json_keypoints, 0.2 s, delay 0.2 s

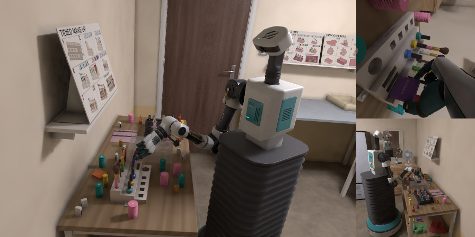R 526 -277 103, 64 -48 -60, 56 83 -5, 33, tips 16 12 125, 15 76 125, 7 45 63, -10 43 56, -22 42 51. Base. Camera 931 701 751, -50 -78 -39, -86 51 8
{"arm": {"points": [448.5, -220.2, 174.7, 510.9, -299.2, 104.1, 540.7, -255.4, 101.4], "thumb": [16.0, 12.5, 124.5], "index": [15.3, 76.3, 125.5], "middle": [6.6, 44.7, 62.7], "ring": [-10.2, 42.8, 55.7], "little": [-21.9, 41.8, 51.0]}, "base": [0.0, 0.0, 0.000]}

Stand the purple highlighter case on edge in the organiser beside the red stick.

{"arm": {"points": [451.8, -211.9, 159.7, 524.4, -286.4, 97.0, 543.5, -254.5, 92.5], "thumb": [16.8, 26.6, 123.3], "index": [16.7, 62.9, 123.3], "middle": [6.6, 44.7, 62.6], "ring": [-10.5, 42.2, 56.0], "little": [-21.5, 41.8, 51.2]}, "base": [-0.1, 0.1, 0.000]}
